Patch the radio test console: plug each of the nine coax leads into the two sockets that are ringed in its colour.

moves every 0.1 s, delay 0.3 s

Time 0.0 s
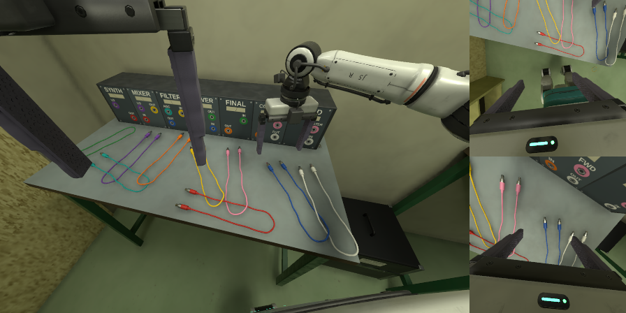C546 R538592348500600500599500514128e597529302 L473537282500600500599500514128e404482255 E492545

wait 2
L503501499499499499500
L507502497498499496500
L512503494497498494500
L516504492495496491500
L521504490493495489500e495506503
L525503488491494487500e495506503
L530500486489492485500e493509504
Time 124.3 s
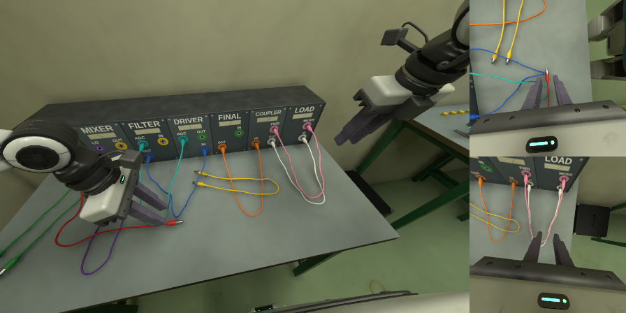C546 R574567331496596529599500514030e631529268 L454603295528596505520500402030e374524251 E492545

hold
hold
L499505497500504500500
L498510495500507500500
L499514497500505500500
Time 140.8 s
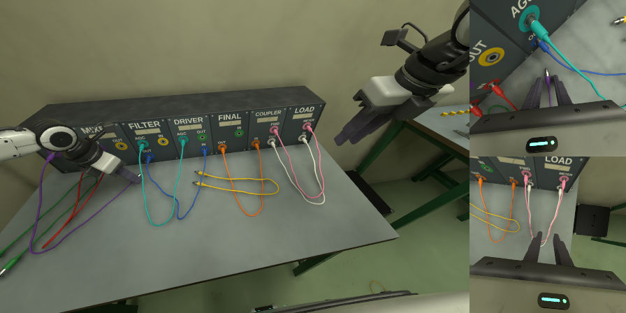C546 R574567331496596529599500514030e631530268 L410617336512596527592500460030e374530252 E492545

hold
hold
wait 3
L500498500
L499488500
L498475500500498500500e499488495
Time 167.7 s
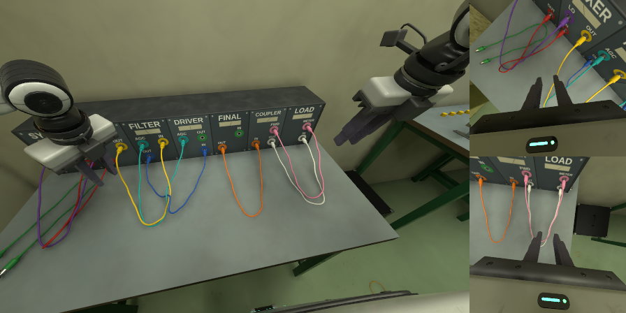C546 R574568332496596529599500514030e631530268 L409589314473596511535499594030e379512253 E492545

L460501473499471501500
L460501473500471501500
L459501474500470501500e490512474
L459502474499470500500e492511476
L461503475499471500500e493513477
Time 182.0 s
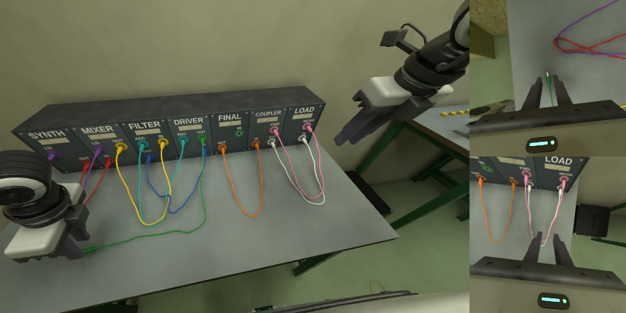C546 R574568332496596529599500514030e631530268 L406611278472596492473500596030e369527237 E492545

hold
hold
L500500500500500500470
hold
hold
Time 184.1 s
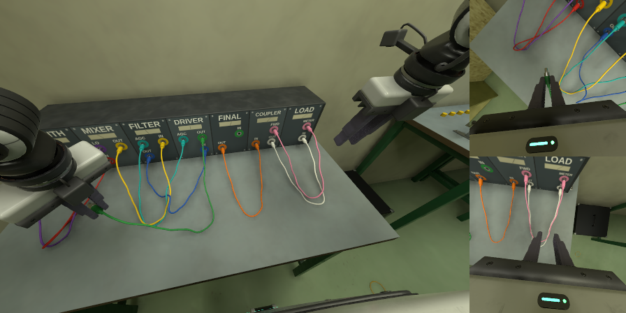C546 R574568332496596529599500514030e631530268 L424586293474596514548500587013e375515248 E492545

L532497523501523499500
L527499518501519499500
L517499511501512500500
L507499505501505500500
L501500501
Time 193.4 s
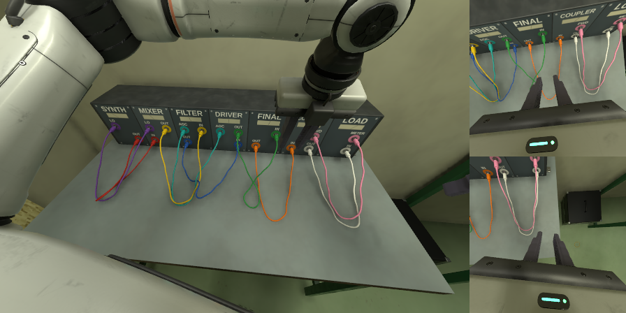C546 R610567291509596528596500471030e635529209 L536568326502595530600500492030e460504311 E518546

done
